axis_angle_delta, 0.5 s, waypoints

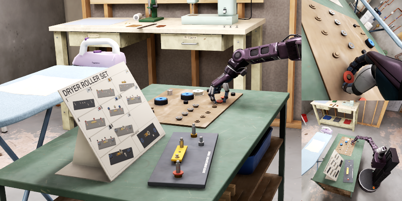R 491 -516 21, 0 0 -100, 94 35 0, 27, tips 13 19 104, 20 58 105, 6 58 105, -8 34 55, -18 33 50. Base. Camera 116 1524 609, 31 -91 -27, -95 -30 -5

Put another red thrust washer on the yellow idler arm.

position: 0.0 0.0 0.0; gripper: 1.0; thumb: 0.0 0.5 -0.1; index: -0.1 -0.5 -0.1; middle: 0.0 -0.3 0.0; ring: 0.0 0.0 -0.2; little: 0.0 0.0 0.0
base: 0.0 0.0 0.0
